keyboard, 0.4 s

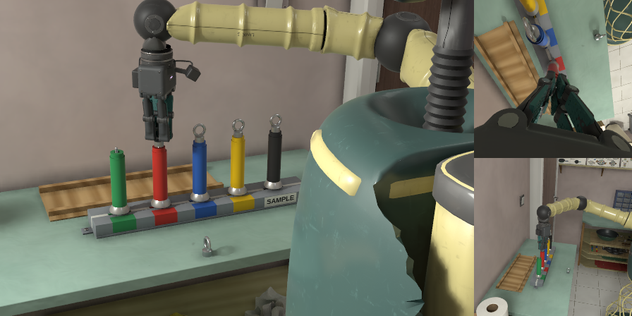R -152 505 1364, 0 100 0, -23 0 -97, 6. Base. Camera 709, 1 38 92, 100 -2 0

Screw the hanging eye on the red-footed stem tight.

> e14 x6
